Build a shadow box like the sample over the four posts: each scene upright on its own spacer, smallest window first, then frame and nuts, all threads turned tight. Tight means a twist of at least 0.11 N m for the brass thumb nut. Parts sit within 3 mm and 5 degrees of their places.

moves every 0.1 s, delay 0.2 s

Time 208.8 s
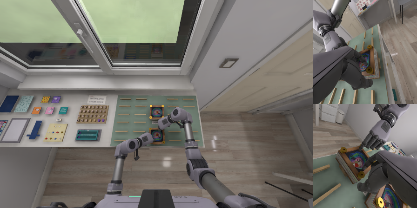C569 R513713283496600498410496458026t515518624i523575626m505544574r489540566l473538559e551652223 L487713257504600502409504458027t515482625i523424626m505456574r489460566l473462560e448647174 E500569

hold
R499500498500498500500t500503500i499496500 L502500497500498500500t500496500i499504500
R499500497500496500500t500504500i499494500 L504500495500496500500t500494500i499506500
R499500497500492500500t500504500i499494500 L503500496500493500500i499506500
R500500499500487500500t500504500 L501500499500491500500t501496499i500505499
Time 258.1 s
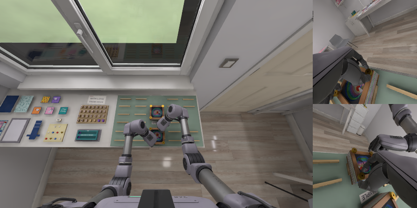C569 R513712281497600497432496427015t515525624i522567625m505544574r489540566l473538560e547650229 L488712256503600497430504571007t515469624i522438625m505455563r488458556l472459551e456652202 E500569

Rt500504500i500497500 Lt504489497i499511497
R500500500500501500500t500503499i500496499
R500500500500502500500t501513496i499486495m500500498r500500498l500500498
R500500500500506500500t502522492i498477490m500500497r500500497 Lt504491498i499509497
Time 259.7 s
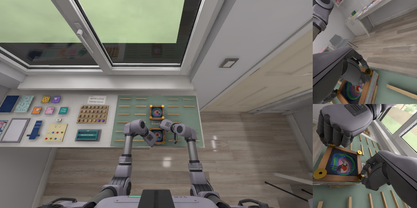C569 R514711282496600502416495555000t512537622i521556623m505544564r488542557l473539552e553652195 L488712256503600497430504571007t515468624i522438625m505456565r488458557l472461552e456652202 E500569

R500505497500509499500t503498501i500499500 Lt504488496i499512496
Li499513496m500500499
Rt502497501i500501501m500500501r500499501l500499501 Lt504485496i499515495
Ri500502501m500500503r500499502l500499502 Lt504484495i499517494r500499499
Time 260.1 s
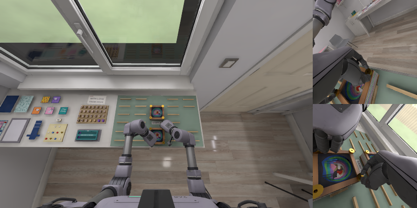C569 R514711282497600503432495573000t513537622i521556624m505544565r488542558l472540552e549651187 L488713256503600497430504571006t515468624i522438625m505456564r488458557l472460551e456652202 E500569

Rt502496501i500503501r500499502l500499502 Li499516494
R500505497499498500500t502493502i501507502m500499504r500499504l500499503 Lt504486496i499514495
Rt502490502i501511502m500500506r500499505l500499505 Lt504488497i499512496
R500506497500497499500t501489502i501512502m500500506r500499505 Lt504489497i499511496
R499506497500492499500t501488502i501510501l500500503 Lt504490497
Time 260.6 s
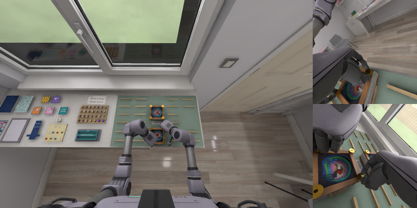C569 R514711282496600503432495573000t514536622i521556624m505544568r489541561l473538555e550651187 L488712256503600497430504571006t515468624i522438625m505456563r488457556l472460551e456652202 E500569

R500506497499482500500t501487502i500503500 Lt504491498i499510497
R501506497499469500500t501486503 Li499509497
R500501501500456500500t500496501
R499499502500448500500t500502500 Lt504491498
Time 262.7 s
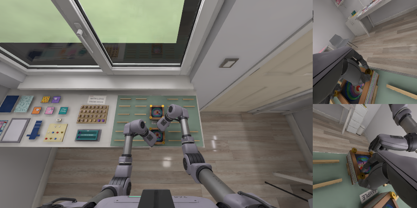C569 R513713281497600497431496428009t515529625i522564626m505544574r489540566l473538559e547650229 L488712256503600497430504571006t515468624i522438625m505455563r488457556l472460551e456652202 E500569

R500500500500503500500t502520493i498480492m500500497l500500497 Lt503493499i499507498
R500500501500510500500t502521493m500500497r500500497 Li499506498
R501500500500519500500m500500497r500500497l500500498 Lt503494499r500500501
R502500500500530500500t504519494i499482493m500500497l500500498 Lt503496499i500504499m500500501
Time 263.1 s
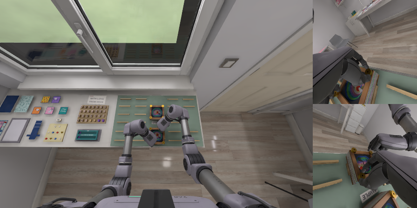C569 R513713281497600497429496430006t515532624i522562625m505544571r489540563l473538557e548650228 L488712256503600497430504571007t515469624i522438626m505455565r488458557l472461553e456652202 E500569

R502500500500538500500t505516495i499484494m500500497r500501497l500500498 Lt502497499i500503499m500501502r500501502l500500501
R502500500500543500500t506513496i499486495m500500497l500501498 Lm500501503r500501502l500501502
R502500500501543500500t507510497i499488496m500500497r500501497l500501498 Lt502497499i500502499m500501503r500501503l500501502
R502500500501544500500t508508498i499490497m500500497l500501498 Lt502494499i500505499
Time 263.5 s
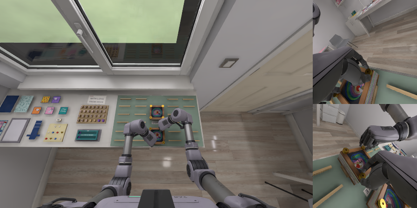C569 R514713281496600498407496464004t511534623i522561625m505544568r489540560l473538555e552652219 L488712256503600497430504571008t515469624i522438626m505456566r488458559l472461553e456652202 E500569

R502500500501545500500t509507498i499491497r500501498l500501498 Lt502490497i499509497m500500499r500500499l500500499
R502501497500545500500t507506499i499492498m500501498 Lt502486496i499514495m500500497r500499497l500499498
R501500497500542500500t506505499i499492498r500501499l500501499 Lt502488497
R500500499501535499500t504507498i499491497 Li499511496m500500497r500499497l500499498
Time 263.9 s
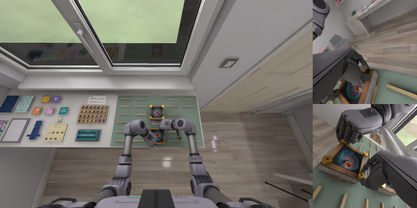C569 R514713282496600501404496527005t513533624i522562625m505544564r488541557l472539552e555653202 L488712256503600497430504571006t515468624i522437625m505457568r489459561l473462555e456652202 E500569

R500501499501525499500t505506498i499492497r500501500 Lt504488496i499511496l500499498
R499501498500514500500t504505499i499494498 Lt504488497i499511497m500499498r500499498
Rt505506499i499494498m500500501r500500501 Lt503489497i499510497
Rt505511497i499489496l500500501 Lm500499499
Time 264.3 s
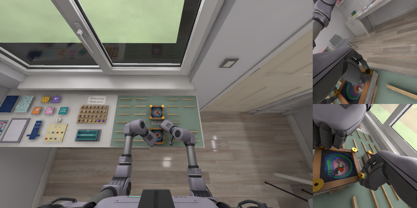C569 R515713282497600503429496570006t514532624i522562625m505545563r488543556l472540551e550651188 L488712256503600497430504571006t514468624i522438625m505457565r488458557l472460552e456652202 E500569

Lt503491497i499509497m500499499
Rt502509498i499492498l500500499 Lt502494498i499506498
Rt501503499i500497499l500500499 L500500500t501498500i500502500
R499500499t500499500i500501500 L500499500t500500501i500499500m500501501
R499499499t500499500 Lt500501500
R500498499t500499500i500501500 L500498500i500499500
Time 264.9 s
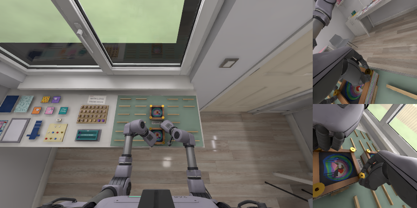C569 R515713282497600503432496573007t516531624i522562625m505545564r488543557l472540551e550651187 L488712256503600497430504571008t514469624i522438625m505455563r488457556l472460551e456652202 E500569

R501492500t500499500i500501500 L499492500
R502486499t500497500i500503500 L498486501500499500500t500503500i500497500
R504486495500495500500t500493500i501507500m500499503r500499502l500499503 L495487505500495500500t500507500i500494500m500500503r500501503l500501503
R507489492500490500500t500490500i501510500m500499505r500499505l500499504 L492490509500491500500t501510500i501491500m500500506r500502506l500501504
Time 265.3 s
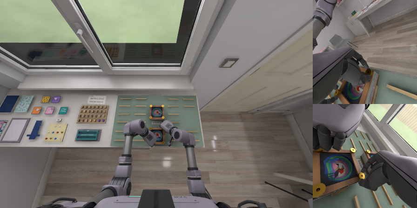C569 R514711281497600503432496573010t516530624i522564625m505545564r488543557l472540551e550651187 L488711256503600497430504571009t514470624i522436626m505456564r488457556l472460551e456652202 E500569

R509493490500486500500m500500506r500498506l500499504 L490494512500487500500t501509500i501492500m500501507r500503507l500501504
R509496489500483500500t499495500m500500506r500499505l500499505 L490497512500484500500m500500506r500502506l500501504
R509499489500482500500m500499505r500499504 L489499511500482500500m500500504l500501504
R510499489500482500500l500499503 L489499511500482500500m500500503r500500502l500501503
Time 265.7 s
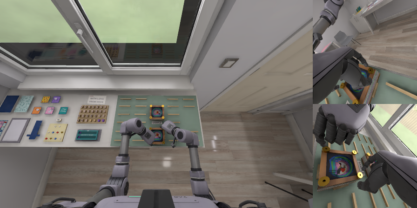C569 R517706278497600503423496564023t516521624i523573625m505544568r488541561l473539555e554651186 L485706260503600498422504562022t515479624i523428626m505456569r489459562l473461555e452653203 E500569

R510499489500482500500m500500502r500500502l500499502 L490499512500482500500
R509499489499482500500r500500501 L490499512500482500500r500500501
R506499488499482500500 L491499512500482500500
R503500486500482500500 L493500513500483500500
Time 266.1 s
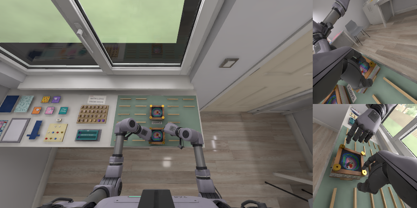C569 R521706273496600502409496541025t515518624i523575625m505543573r489540565l473538559e561651188 L481706265504600498408504540026t515482624i523425626m505457574r489460565l473462559e444653202 E500569

R498501486500482500500 L498501514501483499500
R494502487499482500500 L502501514501482500500
R491501489499482500500 L506501513500482500500
R491502490500482500500 L509502513500483500500
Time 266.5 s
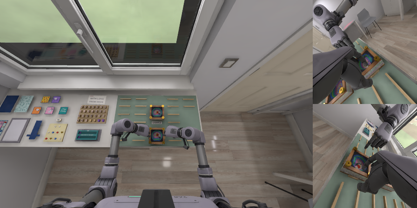C569 R523706268496600501401496516026t515518624i523575625m505544574r489540566l473537559e564651190 L478706270504600499401504515026t515482624i523425626m505457574r489460566l473462559e439653201 E500569

R491502490500482500500 L509502512501483500500
R490502489499482500500 L509502512501482500500
R490502489499482500500 L509502512501482500500
R490502490500482500500 L509502512500483500500
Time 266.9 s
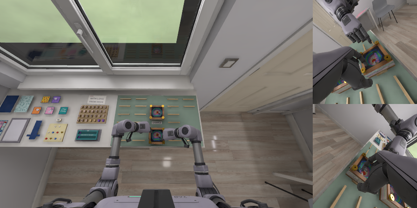C569 R519706263496600500401496489026t515518624i523575625m505544574r489540566l473537559e559652193 L481706276504600500401504488026t515482624i523425626m505457574r489460566l473462559e441653199 E500569

R491501491500484500500 L507502510500485500500
R493501493499487500500 L506501508501488500500
R496501496499493500500 L504501505501492500500
R499501498
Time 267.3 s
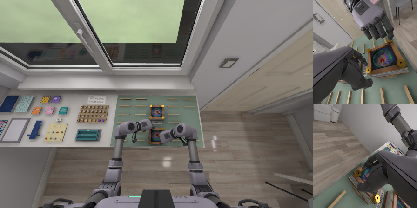C569 R515707259496600499407496464026t515518624i523575625m505544574r489540566l473537559e552652195 L485707281504600501407504464026t515482624i523425626m505457574r489460566l473462559e445653197 E500569

R499500499500500500500 L501500501500500500500
hold
hold
hold
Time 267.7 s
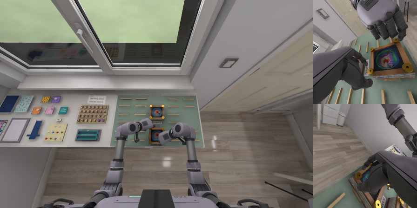C569 R513707257496600498409496458026t515518624i523575625m505544574r489540566l473537559e550652196 L486707282504600502409504458026t515482624i523425626m505457574r489460566l473462559e446653197 E500569

R500504500 L501504500
R500509500 L503509501
R501511500 L502511501
R501511501 L500510500
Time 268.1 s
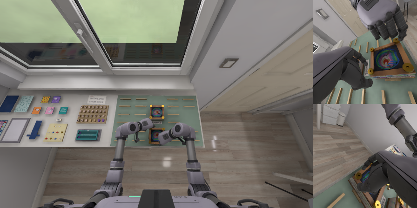C569 R513708257496600498409496458026t515518624i523575625m505544574r489540566l473537559e550652196 L486708282504600502409504458026t515482624i523425626m505457574r489460566l473462559e447653197 E500569

R502508502 L497507498
R503505504 L497505496
R504502507 L497503494
R504500508 L497501492
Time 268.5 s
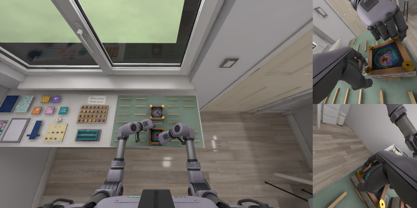C569 R514712258496600498409496458026t515518624i523575625m505544574r489540566l473537559e551653197 L486712282504600502409504458026t515482624i523425626m505457574r489460566l473462559e447653197 E500569

R504500509 L496500491
R504500508i500498500 L496500492
R505500507 L495500494
R507500505i499496500 L493500495i500502500
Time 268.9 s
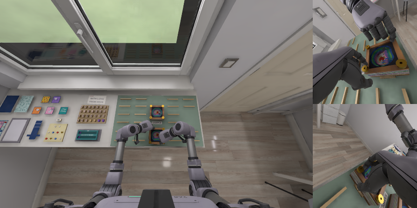C569 R515713261496600498409496458027t515518624i523577625m505544574r489540566l473537559e552653200 L485713279504600502409504458026t515482624i523424626m505457574r489460566l473462559e446652194 E500569

R508500503i499495500 L492500496
R509500501i499494500 L491500499
R510500498i499494500 L491500502i500505499
R510501495i499495499 L491500504i500506499
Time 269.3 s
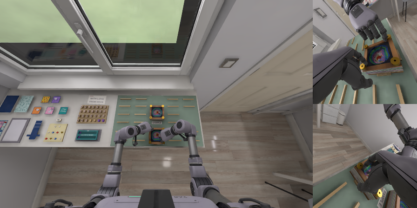C569 R517713263496600498409495459027t515518624i523578626m505544574r489540566l473537559e554653202 L482713277504600502409504458028t515482624i523422626m505457574r489460566l473462559e443652192 E500569

R508501492 L492500508
R505501492 L492499511i500505499
R503500492i500503500 L494499513i500501500
R502500491i500505501 L498500511i500497501
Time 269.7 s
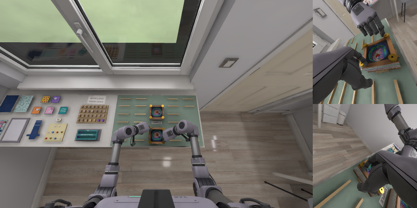C569 R521713262496600498409496459023t515518624i522569625m505544574r489540566l473537559e558653201 L479713277504600501409504459025t515482624i523428625m505457574r489460566l473462559e440652193 E500569

R500501491i500506501 L501500509i500496501
R497501492i500507501 L503500509i501494501
R495500493i500507501 L506500508i501493501
R493500494i501508501 L508500506i501492501
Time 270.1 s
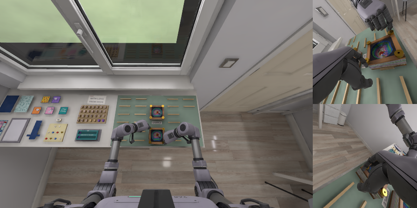C569 R522713259496600498409496458023t515518624i523570625m505544574r489540566l473537559e559653198 L478713281504600502409504459023t515482624i522431625m505457574r489460566l473462559e439653196 E500569

R491500496i501509501 L509501504i501491502
R490500499 L510501501i501490502
R491499502i500505500 L511501499i501491501
R492499504i500501500 L510500497
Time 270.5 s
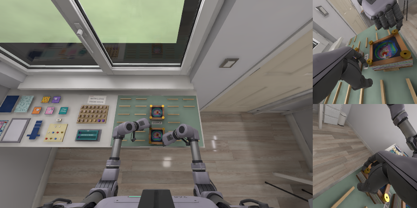C569 R520713256496600498409496458026t515518624i523575626m505544574r489540566l473537559e557652195 L480713284504600502409504458024t515482624i523429625m505457574r489460566l473462559e441653199 E500569

R493500505i500497500 L508500494
R494500505i499496500 L506500494i500503499
R496500504i499495500 L504500496i500505499
hold
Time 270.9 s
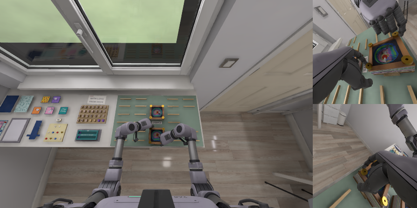C569 R516713257496600498409496458028t515518624i523579626m505544574r489540566l473537559e553653196 L484713283504600502409504458028t515482624i523420626m505457574r489460566l473462559e444653198 E500569

Ri500496499
Li500502500
Li500503500
hold
R500500502i499496500 L500500498i500503500
R500500506 L501500495i500503500
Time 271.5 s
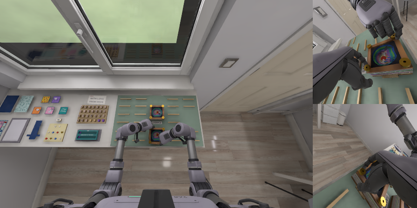C569 R515713258496600498409496458026t515518624i523576625m505544574r489540566l473537559e552653197 L485713282504600502409504458027t515482624i523424626m505457574r489460566l473462559e445653197 E500569

R500500509 L500500492i500503500
R501500509 L499500492
R504500508 L496500492
R506500507 L494500493
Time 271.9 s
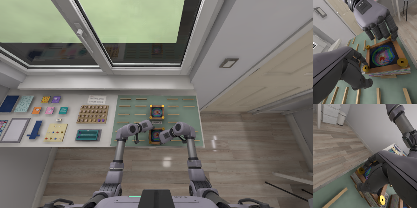C569 R515713260496600498409496458026t515518624i523575626m505544574r489540566l473537559e552653199 L485713280504600502409504458026t515482624i523425626m505457574r489460566l473462559e446652195 E500569

R508500505i499495499 L493500495
R509500503 L493500498i500504499
R510500500 L492500500
R510500497 L491500503
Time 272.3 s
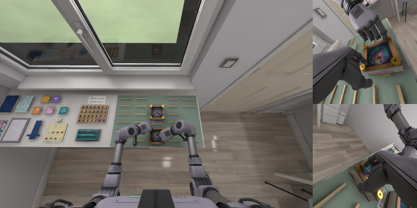C569 R517713263496600498409496458026t515518624i523576626m505544574r489540566l473537559e554653202 L483713277504600502409504458027t515482624i523424626m505457574r489460566l473462559e444652192 E500569

R509501494 L491500506
R508501492 L492500508
R505501491i500502500 L493499511
R503500490i500503500 L497499511i500497501
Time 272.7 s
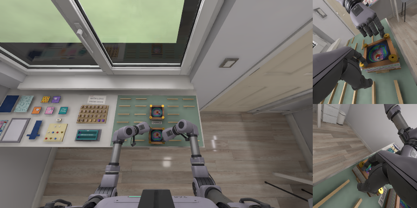C569 R521713263496600498409496459023t515518624i523570625m505544574r489540566l473537559e557653202 L480713276504600501409504459025t515482624i523428625m505457574r489460566l473462559e440652193 E500569

R501500491i500505501 L500500510i500496501
R499500491i500506501 L502500510i501494501
R497501492i500507501 L504500509i501493501
R494501493i501508501 L507500507i501492501
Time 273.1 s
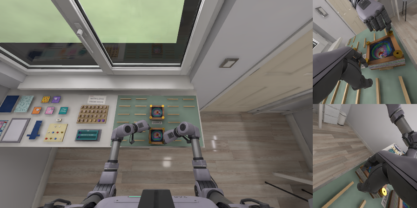C569 R522713259496600498409496458023t515518624i522569624m505544574r489540566l473537559e559653198 L478713280504600502409504459023t515482624i522432625m505457574r489460566l473462559e439652196 E500569

R492500495i501508501 L509500505i501491501
R491500497i501509501 L510501503i501489501
R490500500i501507501 L510501500i501489501
R490500503 L510501498i501492501
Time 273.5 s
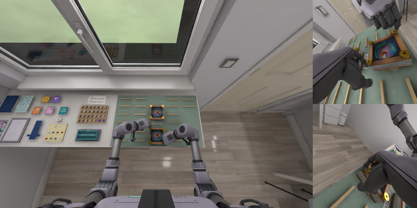C569 R520713256496600498409496458024t515518624i523572625m505544574r489540566l473537559e557653196 L479712284504600502409504458023t515482624i523431625m505457574r489460566l473462559e441653199 E500569

R491500505 L509500495
R493500505i500497500 L508500494i500503500
R495499507i499496500 L506500493i500506499
R497500508 L503499493
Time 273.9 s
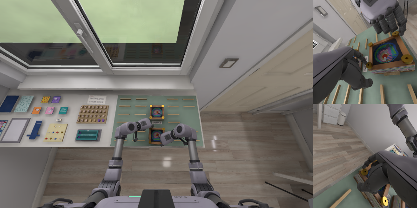C569 R517713257496600498409496458028t515518624i523579626m505544574r489540566l473537559e554653196 L483713283504600502409504458029t515482624i524419626m505457574r489460566l473462559e444653198 E500569

R499500509i500497499 L501499492i500503500
R502500508i500497499 L499500491
R504500508i499496499 L497501492
R506500507 L494500494i500503500
